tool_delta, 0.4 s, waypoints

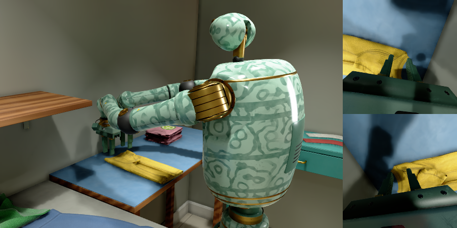R -192 514 1399, 0 100 0, 79 0 -61, 35. L -258 515 1314, 1 100 -1, -79 1 62, 34. Base. Camera 566, 1 25 97, 100 -4 0

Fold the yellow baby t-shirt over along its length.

R498501533496500500500 L499500533504500500500 B500500500
